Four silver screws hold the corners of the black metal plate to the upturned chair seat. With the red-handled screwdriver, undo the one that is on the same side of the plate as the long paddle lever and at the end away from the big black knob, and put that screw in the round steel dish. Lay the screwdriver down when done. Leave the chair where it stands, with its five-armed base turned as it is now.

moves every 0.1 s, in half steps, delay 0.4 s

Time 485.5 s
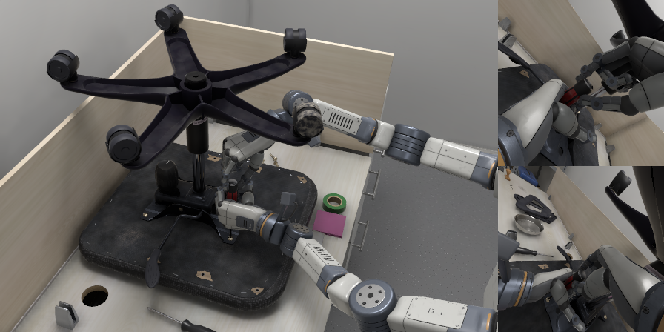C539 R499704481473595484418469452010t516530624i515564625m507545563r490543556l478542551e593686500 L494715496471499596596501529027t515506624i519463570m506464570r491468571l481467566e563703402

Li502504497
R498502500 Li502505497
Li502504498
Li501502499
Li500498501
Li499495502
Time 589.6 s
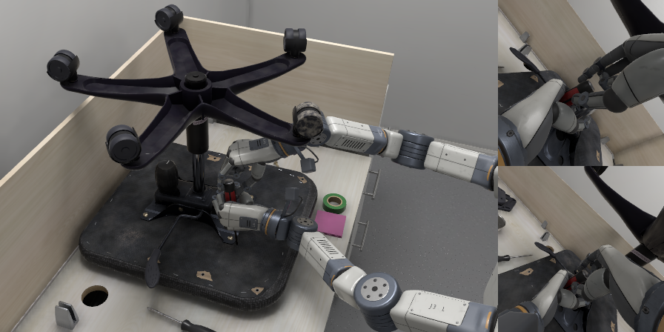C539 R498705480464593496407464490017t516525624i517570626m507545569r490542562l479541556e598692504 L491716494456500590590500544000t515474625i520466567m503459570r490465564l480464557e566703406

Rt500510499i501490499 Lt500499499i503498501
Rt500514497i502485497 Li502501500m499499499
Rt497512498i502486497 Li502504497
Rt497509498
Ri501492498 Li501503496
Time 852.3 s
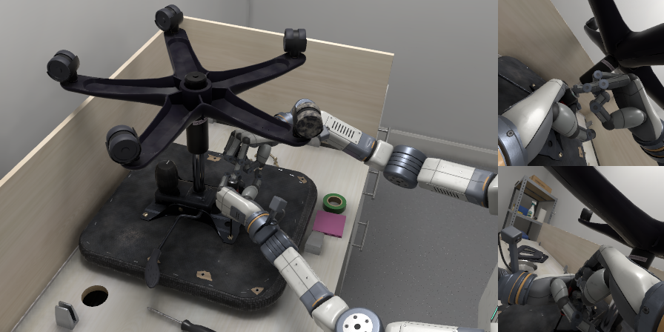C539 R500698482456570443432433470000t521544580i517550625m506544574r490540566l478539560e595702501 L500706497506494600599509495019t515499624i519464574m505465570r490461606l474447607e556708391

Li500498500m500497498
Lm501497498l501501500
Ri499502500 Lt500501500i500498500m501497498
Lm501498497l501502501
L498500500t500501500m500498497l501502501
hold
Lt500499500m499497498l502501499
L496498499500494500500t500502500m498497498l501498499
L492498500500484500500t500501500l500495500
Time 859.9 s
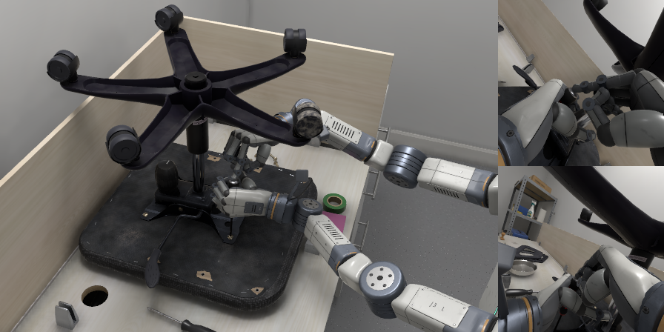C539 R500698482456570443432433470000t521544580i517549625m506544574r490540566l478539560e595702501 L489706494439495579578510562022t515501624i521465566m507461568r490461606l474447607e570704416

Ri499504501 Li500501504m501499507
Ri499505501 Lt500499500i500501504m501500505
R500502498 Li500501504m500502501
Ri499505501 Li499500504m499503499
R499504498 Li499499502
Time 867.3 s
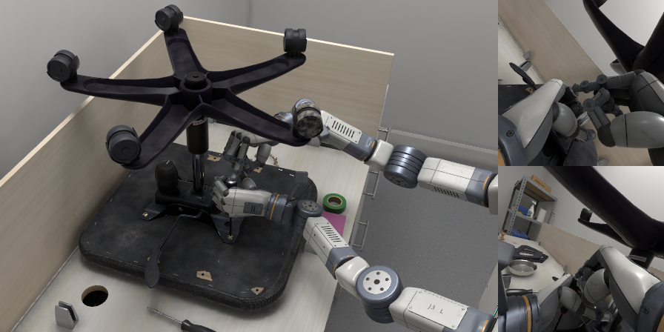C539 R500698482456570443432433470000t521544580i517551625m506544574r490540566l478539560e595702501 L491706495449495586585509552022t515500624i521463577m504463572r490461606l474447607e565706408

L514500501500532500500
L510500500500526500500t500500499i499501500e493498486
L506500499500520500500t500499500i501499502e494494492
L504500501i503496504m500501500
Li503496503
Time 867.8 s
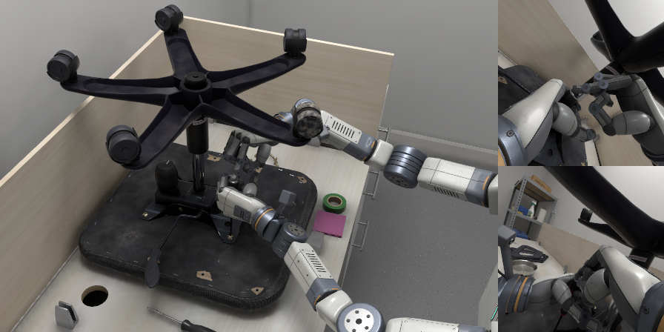C539 R500698482456570443432433470000t521544580i517550625m506544574r490540566l478539560e595702501 L498706497493494600599509507020t515501624i519468572m504463572r490461606l474448607e557708393

L500500500500500500500i502495501m502500497
Li499498497m502499494
Ri499502500
Lm501499494
Lm501499494
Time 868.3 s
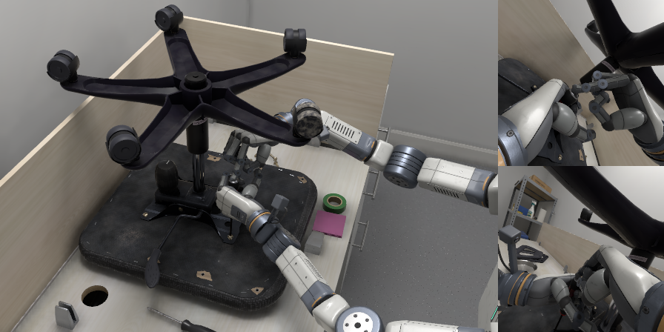C539 R500698482456570443432433470000t521544580i517551625m506544574r490540566l478539560e595702501 L500706497502494600600509498020t515500624i522464575m504464572r490461606l474448607e556707391

L498500500m501500494
Lt500502500m500499494
Lt500501500i500499500
Lt500499500m499498497
Lt500499500m499497499
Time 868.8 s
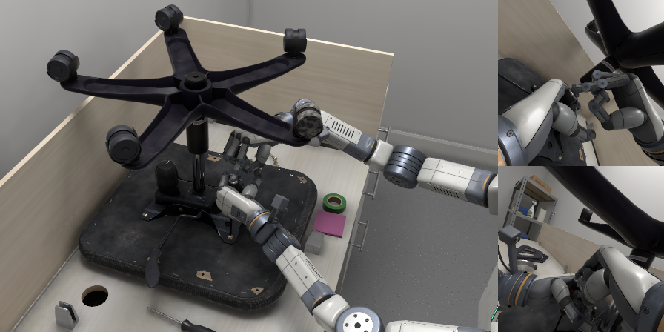C539 R500698482456570443432433470000t521544580i517551625m506544574r490540566l478539560e595702501 L500706497503494600600509498021t515500624i520463572m506464567r490461606l474448607e556707392

Lm499496501
Lt500502500m499495501
Lm500495501
Ri500502500 Lt500499500m501497499
L496500501500490500500m502498496
L490500500500476500500i500500499m502500493
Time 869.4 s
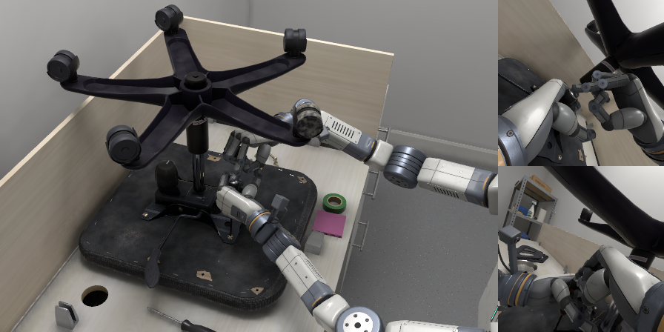C539 R500698482456570443432433470000t521544580i517551625m506544574r490540566l478539560e595702501 L500706497502494600600509498022t515500625i520462572m505463568r490461606l474448607e556707392

L484502500500464500500t500502499
L476502498500446500500m501500493
Ri499502500 L470502497498432500500t500501500m499500493
L477504494498438500500t500499500m498499494
Ri499502500 L483504494499450498500t500501500m497498497
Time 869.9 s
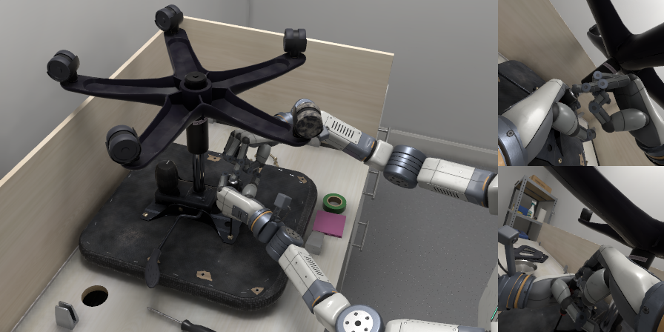C539 R500698482456570443432433470000t521544580i517551625m506544574r490540566l478539560e595702501 L499706497494494600599509506022t515499625i520462572m506462568r490461606l474448607e556707392

L485504492500462498500m498496501
L493504496500478500500t500499500m498495502
Lm500495502
Ri499504500 Lm501495502
Lt500501500m503496500
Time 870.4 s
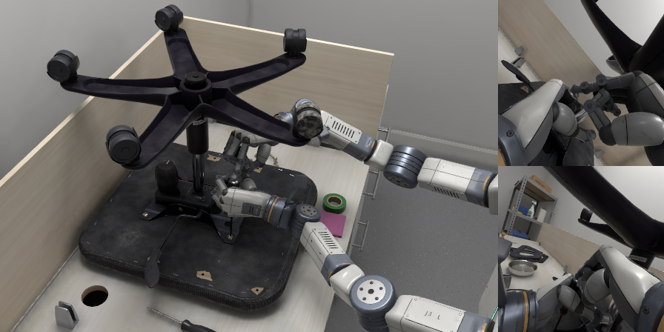C539 R500698482456570443432433470000t521544580i517549625m506544574r490540566l478539560e595702501 L491706495446495584584509554022t515501624i520462571m505465564r490461606l474448607e566706410

Lt500501500m503497498
Lt500499500m503499495
Lt500499500i500502502m501501503
Ri499504500 Li500503501m500501504
Lt500501500i499503501m498500506
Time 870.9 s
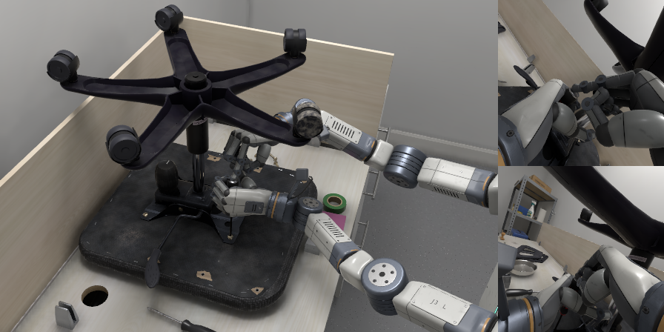C539 R500698482456570443432433470000t521544580i517550625m506544574r490540566l478539560e595702501 L489706494438495579578509562023t515500624i520462571m505461570r490461606l474448607e570704416

Li499502501m497499507
Lt500500501m498502503
L500500500t500499500m500503499
Lt500499500
Lm501502498
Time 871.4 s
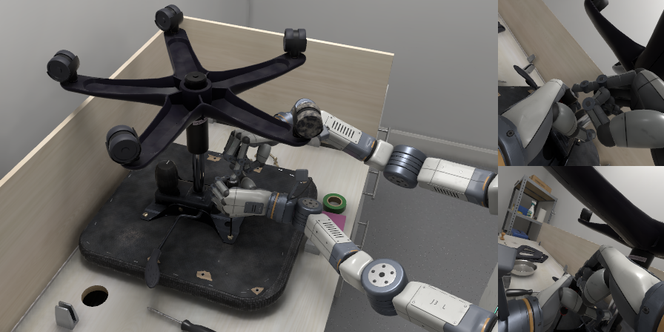C539 R500698482456570443432433470000t521544580i517550625m506544574r490540566l478539560e595702501 L489706494439495579578509562022t515500624i520465573m506461574r490461606l474448607e570704416

Lt500501500
hold
Lt500500499
Lt500499500
hold
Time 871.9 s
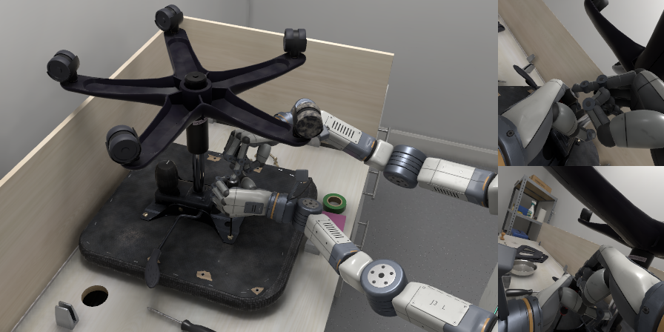C539 R500698482456570443432433470000t521544580i517550625m506544574r490540566l478539560e595702501 L489706494439495579578509561020t515500624i519466574m506465574r490461606l474448607e570704416

L501500502500504500500t500500501
L507498506500520500500t500501500
L513498507500536500500t500500499e450510428
L519498507502554500500t500500499
L527498507502570500500
L524500502500562500500
L516502500498542500500t500499500
L512500501500530500500e493498478
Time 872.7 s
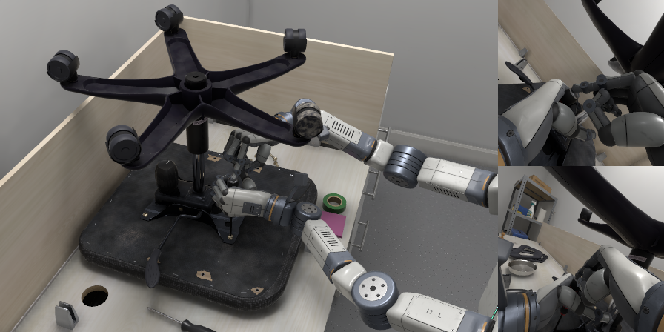C539 R500698482456570443432433470000t521544580i517550625m506544574r490540566l478539560e595702501 L491706496450495587586509550020t515500624i519466574m506465574r490461606l474448607e564706407

R500504500 L511500498500528500500t500500501e494498484
L509502498500522500500e496500491
R500502500 L504502499500512500500
L500502500
hold
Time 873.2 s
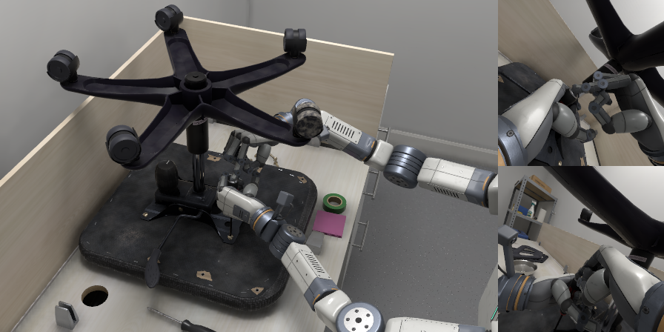C539 R500698482456570443432433470000t521544580i517550625m506544574r490540566l478539560e595702501 L499706497495494600599509506018t515499624i519466574m506465574r490461606l474448607e556706392

hold
Ri499503500 Lt500501499i500499496m500500494
hold
Lt500501500i500499497m500499495
Lt500502500i500498498m500498497
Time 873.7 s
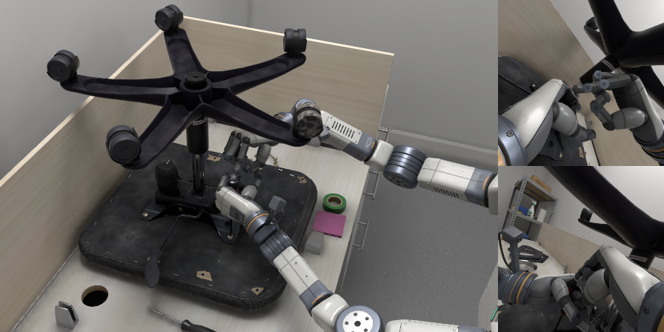C539 R500698482456570443432433470000t521544580i517551625m506544574r490540566l478539560e595702501 L500706497506495600599509495019t515500625i519466574m506465574r490461606l474448607e556706391

Lt500501500i500498497m500498497
Lt500499500i501498498m499498497
Li501498498m499498497
Li501498498m499497498
Lt500501500i501498498m500497498
Ri499502500 Li500498497m500497498
Ri500501500 Lt500499500i500498497l500500501
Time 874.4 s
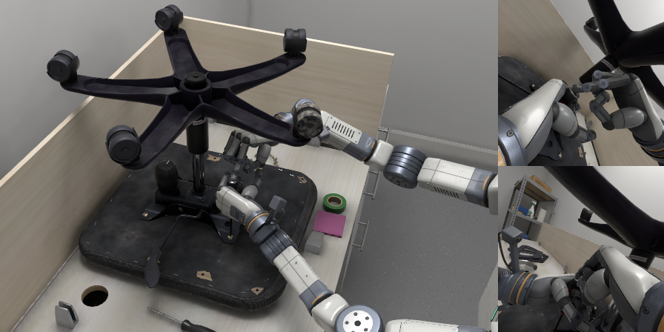C539 R500698482456570443432433470000t521544580i517551625m506544574r490540566l478539560e595702501 L500706497506494600599509495023t515500624i520462567m505462566r490461606l474448607e556706391

Lt500499500i499498497m501497498
L498500500500498500500i499498497
L496498499500488500500t500502500l501500500
Ri500500499 L492498500500478502500i499498497m500497499l502500499
L487500501500472502500
L484500500500460500500
L474500496500440500500
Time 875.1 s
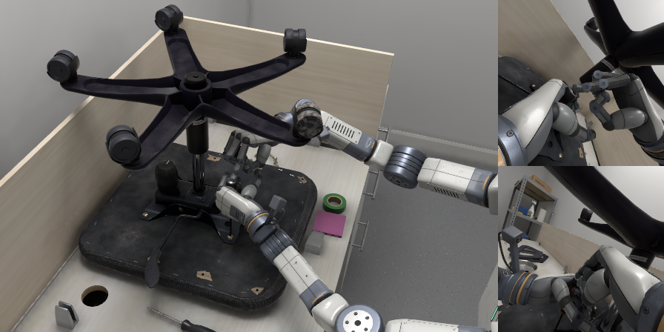C539 R500698482456570443432433470000t521544580i517552626m506544574r490540566l478539560e595702501 L500706497505495600600509496024t515500624i520460565m506461565r490461606l474448608e556706392

L472502495498434500500
L477504492498442500500
R498504500 L482502491500452500500
R498504500 L487502493500468500500
Ri499502500
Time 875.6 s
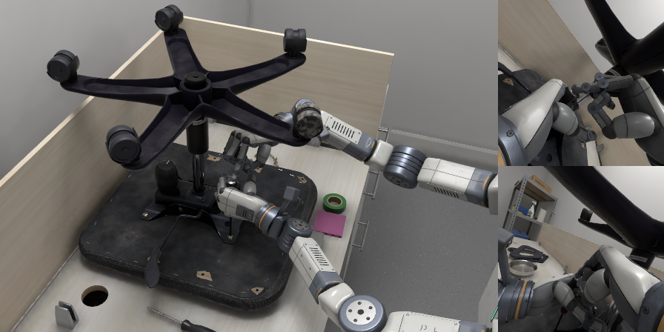C539 R500698482456570443432433470000t521544580i517550625m506544574r490540566l478539560e595702501 L494706496465494593593509536027t515502625i519460565m506461565r490461606l475447607e561706403

Ri499503500 L498502500
R498502500
Ri499503500
Ri499504500 Lt499503499i501500500m500501501l500501500
Lt499502499i500502503m500500506l499500500
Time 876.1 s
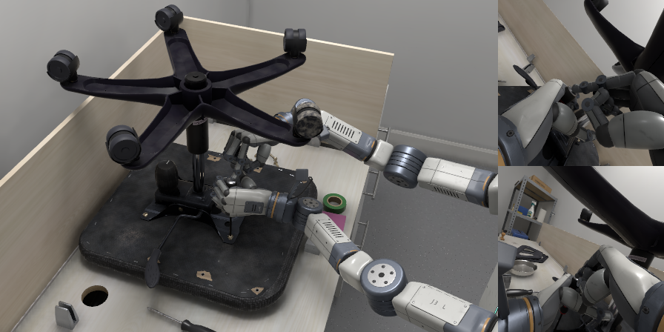C539 R500698482456570443432433470000t521544580i517549625m506544574r490540566l478539560e595702501 L489706494439495579578509561027t515502625i519460565m506461565r490461606l475447607e570704416

Lt500499500m500499507l499501500
Li499501504m500499508
Ri499504501 Lt500501500i499501503m500499506
Lt500501500i499502503m501502504l501499500
R500504498i499505501 Lt500499500i499502502m500504501
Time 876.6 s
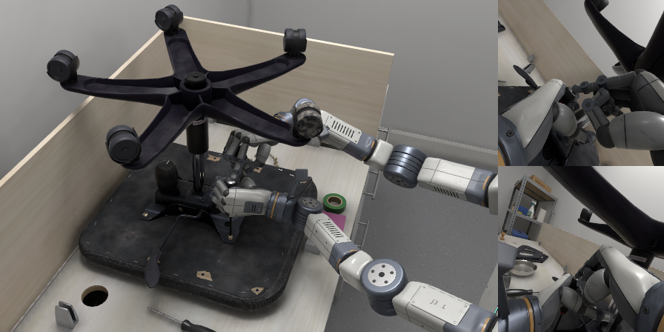C539 R500698482456570443432433470000t521544580i517549625m506544574r490540566l478539560e595702501 L489706494439495579578509562028t514504624i520461567m506462568r490461606l473448607e570704416

Lt500496500i500503501m500504499
R500502500 Li500504500l501500500
R498502500 Lt500502500m500501498
Lt500502500i501503501
Lt500499500i500502503
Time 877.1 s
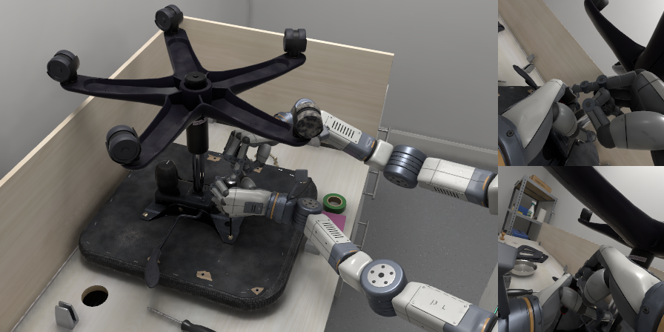C539 R500698482456570443432433470000t521544580i517550625m506544574r490540566l478539560e595702501 L489706494439495579579509561024t515503624i518464571m506463575r490461606l474447607e570704415

Ri499505501 Li500500504
Li499498504
L503500503500510500500i499496503
L511500507500526500500t500501500i499496500
L515498506500542500500t500501500
L523496508500562502500i500499496
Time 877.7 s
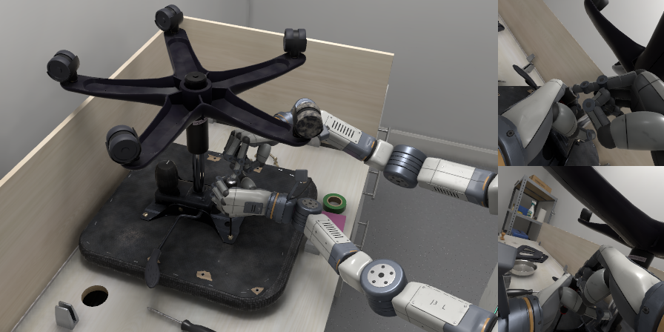C539 R500698482456570443432433470000t521544580i517550625m506544574r490540566l478539560e595702501 L489706494439495579579509561018t515500624i519467576m506465573r490461606l474447607e570704415

L527498507500568502500i501502494
L522502501500552500500t500499500i502503494
L516502502500534500500i502504496
L512502501500526500500t500501500i502505499
Ri499504501 L509500498500522500500t500501500i500503501e497504487
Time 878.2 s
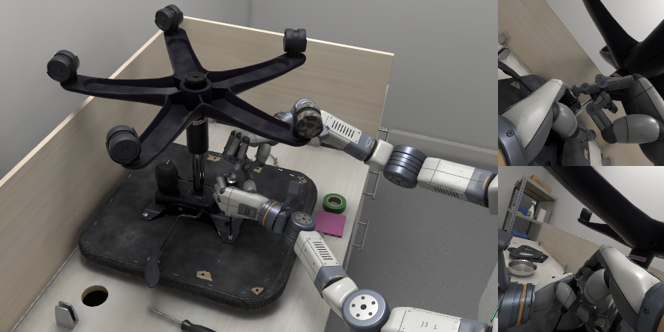C539 R500698482456570443432433470000t521544580i517551625m506544574r490540566l478539560e595702501 L496706497478495597597510523021t515501624i518464573m506465573r490461606l474447607e558707396

L504500499500514500500t501500500i498501504e498498493
Ri499504500 Lt500499500i498498506
Ri499502500 Li498496506
Li499495503
L500500500500500500500i500497499m500499495
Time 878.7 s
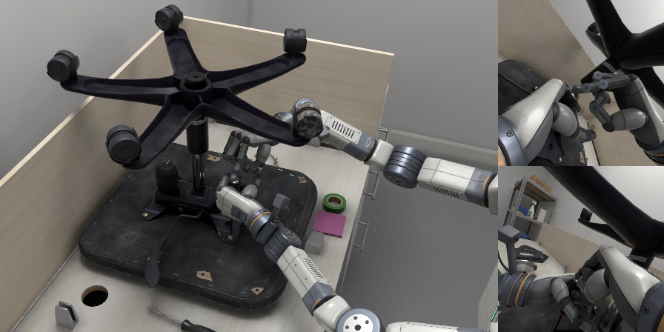C539 R500698482456570443432433470000t521544580i517551625m506544574r490540566l478539560e595702501 L500706497502495600600509499018t515500624i520469572m506465573r490461606l474447607e557708391

Ri499503500 Li501500496
Li502500495m500499495
Li501500495m499499495
R500502500 Li501499496m499499495
Li501500495m499499495
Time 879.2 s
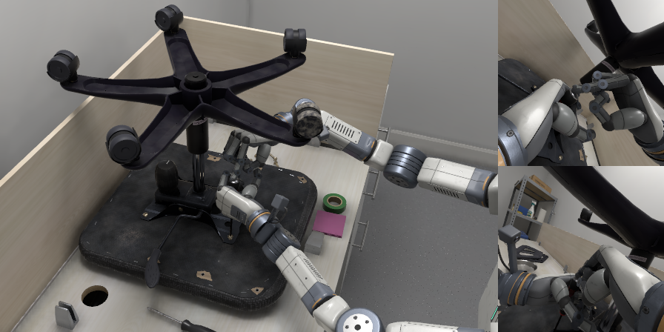C539 R500698482456570443432433470000t521544580i517551625m506544574r490540566l478539560e595702501 L500706497502495600600509498020t515500624i518464576m506464571r490461606l474447607e557708392

Li501499495m499499495
Lt500501500m500498496
Ri499502500 Li501498497
Lt501500500i500497498m501497499
Lt500499500i500497499m501496500
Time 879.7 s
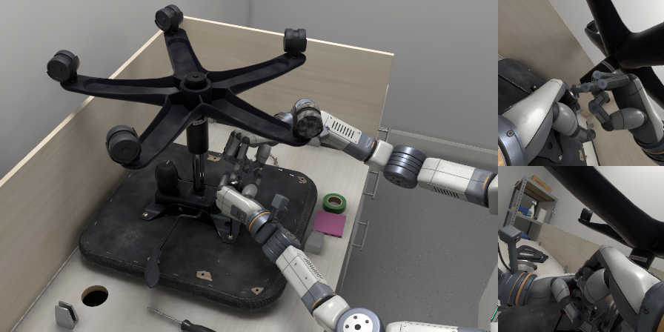C539 R500698482456570443432433470000t521544580i517551625m506544574r490540566l478539560e595702501 L500705497502495600600509498020t515500624i520464569m505464567r490461606l474447607e557708392

hold
hold
Ri500501500
L498500500500494500500
L492500500500482500500
L487502501500470500500
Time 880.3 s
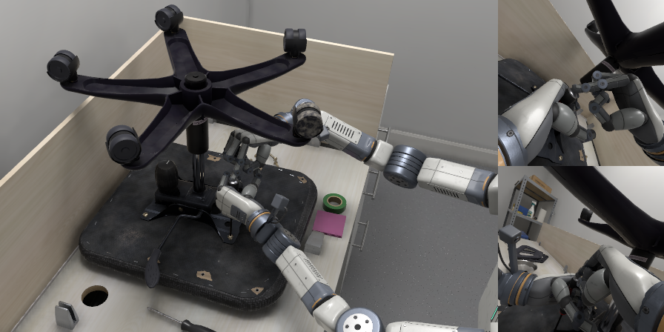C539 R500698482456570443432433470000t521544580i517551625m506544574r490540566l478539560e595702501 L500706497502495600600509498022t515500624i520462568m506463568r490461606l474447607e557708392

L479502501502452500500
L472502497500434500500
Ri499501500 L474504496499436498500
L481504493500446498500
L483504494500456500500
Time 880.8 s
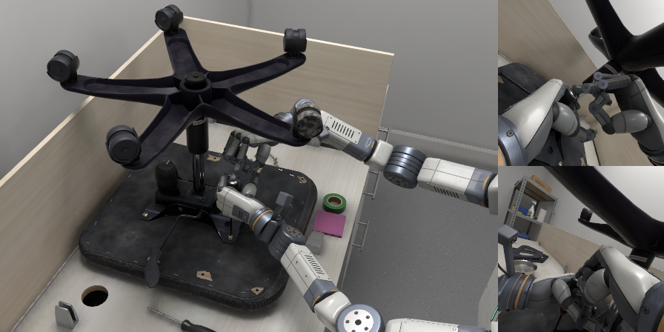C539 R500698482456570443432433470000t521544580i517551625m506544574r490540566l478539560e595702501 L497706497485494599598510515022t515499624i520462568m506462568r490461606l474447607e558707396

L491504496500474500500
hold
hold
L500502500502500500500
Ri499503500
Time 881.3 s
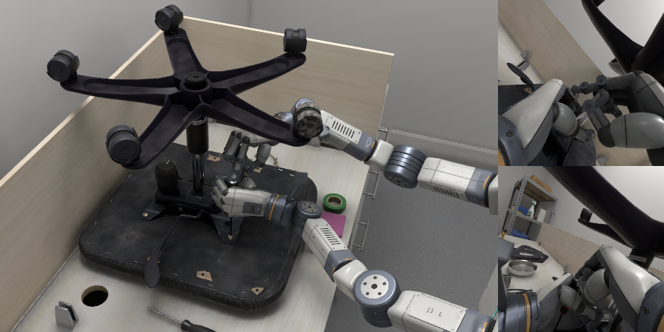C539 R500698482456570443432433470000t521544580i517550625m506544574r490540566l478539560e595702501 L489706495440496580579510560022t515499624i520462568m506462568r490461606l474447607e570704415

Lt500502500i500502503m500501504
Ri499504501 Lm500501505
Lt501500500i500501503m500500506
L500502502t500499500i500501504m500501505
Li500502503m500502502
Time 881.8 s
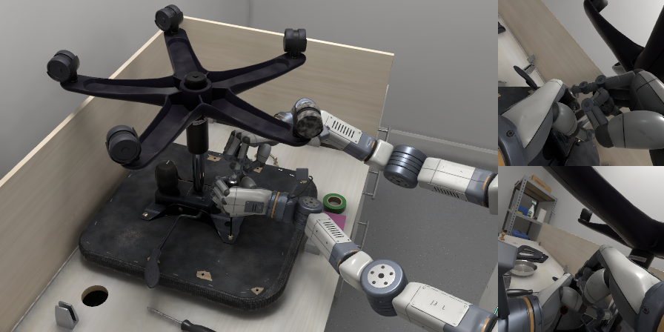C539 R500698482456570443432433470000t521544580i517549625m506544574r490540566l478539560e595702501 L489706494438496579578509562022t515499624i520462568m506462568r490461606l474447607e570704416

Ri499503500 Lt500502500m500502500
Lt500501500
Lt500499500i499501500
hold
Lt500499500m499500499
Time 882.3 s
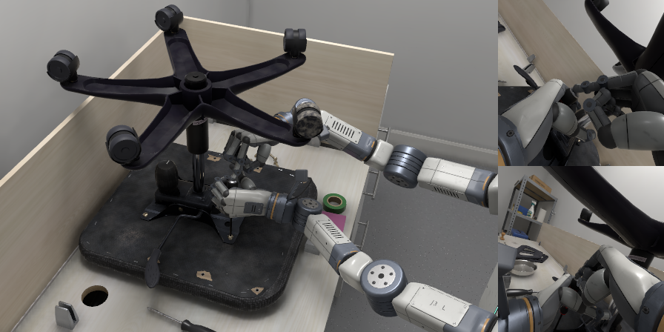C539 R500698482456570443432433470000t521544580i517550625m506544574r490540566l478539560e595702501 L489706494439495579578509562020t515500625i520465574m506464575r490461606l474447607e570704416

Ri499504501 Lt500501500
Lt500501500
hold
Ri499503500 L500500502500502500500t500499500
L505498503500516500500
L511498507500532500500
L517498506502548500500t500501500e448510417
L527498509501566502500t500501500
L526500504500564500500
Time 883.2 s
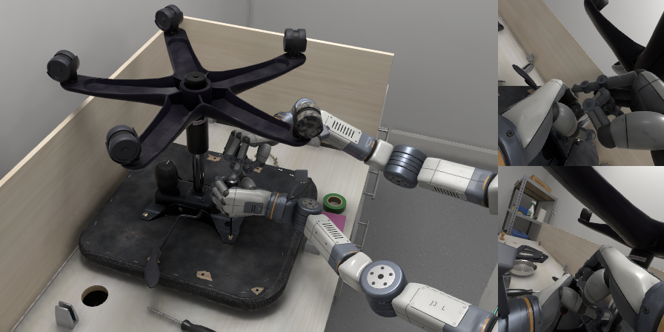C539 R500698482456570443432433470000t521544580i517550625m506544574r490540566l478539560e595702501 L490706495443495582581509557019t515500625i519466574m505465574r490461606l474447607e568705412

L518502500498546500500
Ri499503500 L513500499500532500500t500499500
L511500498500528500500t500499500e494500484
L509502498500524500500t500501500e497500489
L506502499500516500500t500501500
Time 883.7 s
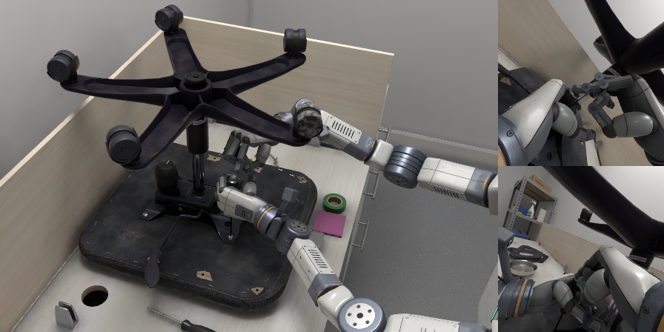C539 R500698482456570443432433470000t521544580i517550625m506544574r490540566l478539560e595702501 L497705497488494599599509512020t515501625i519466574m505465574r490461606l474447607e557707394

Lt500500499
Lt500499500i501499500
hold
Lt500501500i500498497m500499495
Li500499496m500500494
